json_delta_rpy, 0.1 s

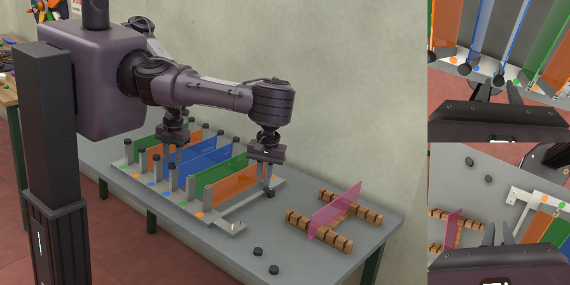R 385 -359 181, 0 0 -100, -42 91 0, 16. L 305 -33 143, 0 0 -100, 26 -97 0, 35. Base. Camera -628 -1069 891, 66 61 -44, 69 -72 6

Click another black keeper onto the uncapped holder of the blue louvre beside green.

{"left": {"grip": 0.15}}
